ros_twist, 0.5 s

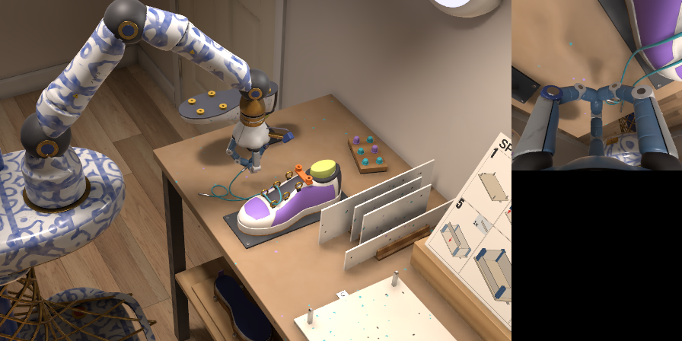R 519 -113 64, -1 5 -100, -93 -37 -1, 0, tips 0 -6 131, 7 4 132, -8 4 132. Base. Camera -128 -1460 1313, 34 69 -65, 90 -43 2

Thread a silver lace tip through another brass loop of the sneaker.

twist: {linear: {x: 0.060, y: 0.052, z: -0.098}, angular: {x: -0.06, y: -0.01, z: 0.00}}
gripper: {position: 0.000}
thumb: {thumb_x: 0.000, thumb_y: 0.000, thumb_z: 0.000}
index: {index_x: 0.000, index_y: -0.002, index_z: 0.000}
middle: {middle_x: 0.000, middle_y: 0.000, middle_z: 0.000}
cmd_vel: {linear: {x: 0.000, y: 0.000}, angular: {z: 0.000}}
